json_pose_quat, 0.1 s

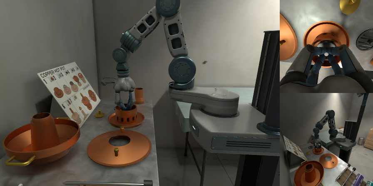R 474 -110 894, -4 -1 -100, -55 -84 3, 10, tips 0 -14 157, 14 0 157, 0 15 157, -15 0 157. Base. Camera 328 739 1223, 8 -96 -28, -100 -9 0
{"arm": {"position": [0.474, -0.110, 0.894], "rotation": [0.011, 0.958, -0.286, -0.020], "gripper": 0.010, "thumb": [0.000, -0.014, 0.157], "index": [0.014, 0.000, 0.157], "middle": [0.000, 0.015, 0.157], "ring": [-0.015, 0.000, 0.157]}, "base": [0.000, 0.000, 0.000]}

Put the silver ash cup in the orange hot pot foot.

{"arm": {"position": [0.474, -0.112, 0.886], "rotation": [0.011, 0.958, -0.286, -0.019], "gripper": 0.000, "thumb": [0.000, -0.004, 0.151], "index": [-0.003, 0.002, 0.148], "middle": [-0.002, -0.004, 0.146], "ring": [0.003, 0.002, 0.147]}}
